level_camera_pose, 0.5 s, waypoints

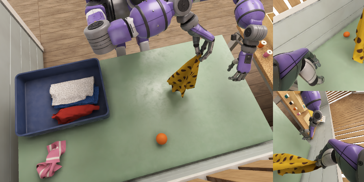R 261 637 406, 4 82 -57, 100 -5 0, 0, tips 11 45 125, 21 48 125, 2 50 127, -12 47 122. L 496 846 435, -13 99 -1, -2 0 100, 32, tips 15 -24 124, 21 -70 125, 4 -71 125, -13 -71 122. Base. Camera 1040, 1 93 37, 100 -1 0
R565659351504582443600495500000t500500500i500500500m500500500r500500500 L624712359487599499498500600032t500500500i500500500m500500500r500500500 B500500500

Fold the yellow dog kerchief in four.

R575660360517582445597495522000t507528488i498484492m503490494 L629712360502600502511498599032
